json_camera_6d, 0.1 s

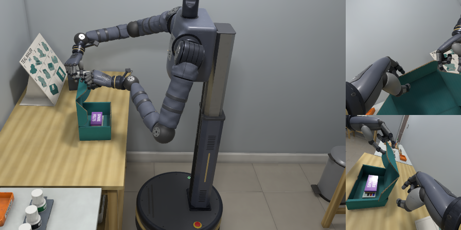R -490 -187 1849, 10 96 26, -32 28 -91, 19, tips 15 23 124, 15 70 126, 6 43 74, -10 40 66, -21 39 59. L -409 -147 1682, -81 39 43, 58 63 51, 20, tips 15 -22 124, 15 -71 125, 6 -44 72, -10 -40 65, -22 -39 59. Base. Camera 1880, 7 -84 -54
{"right": {"position": [-0.490, -0.187, 1.849], "rotation": [0.943, -0.006, -0.333, -0.318, 0.277, -0.907], "gripper": 0.019, "thumb": [0.015, 0.023, 0.124], "index": [0.015, 0.070, 0.126], "middle": [0.006, 0.043, 0.074], "ring": [-0.010, 0.040, 0.066], "little": [-0.021, 0.039, 0.059]}, "left": {"position": [-0.409, -0.147, 1.682], "rotation": [0.074, -0.669, 0.739, 0.578, 0.633, 0.515], "gripper": 0.020, "thumb": [0.015, -0.022, 0.124], "index": [0.015, -0.071, 0.125], "middle": [0.006, -0.044, 0.072], "ring": [-0.010, -0.040, 0.065], "little": [-0.022, -0.039, 0.059]}, "base": [0.000, 0.000, 0.000]}

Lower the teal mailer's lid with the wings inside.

{"right": {"position": [-0.490, -0.187, 1.849], "rotation": [0.943, -0.006, -0.333, -0.318, 0.277, -0.907], "gripper": 0.019, "thumb": [0.015, 0.023, 0.124], "index": [0.015, 0.070, 0.126], "middle": [0.006, 0.043, 0.075], "ring": [-0.010, 0.040, 0.066], "little": [-0.021, 0.039, 0.059]}, "left": {"position": [-0.404, -0.149, 1.679], "rotation": [0.074, -0.669, 0.740, 0.578, 0.633, 0.515], "gripper": 0.020, "thumb": [0.015, -0.023, 0.124], "index": [0.015, -0.071, 0.125], "middle": [0.006, -0.044, 0.074], "ring": [-0.010, -0.040, 0.066], "little": [-0.021, -0.040, 0.059]}, "base": [0.000, 0.000, 0.000]}
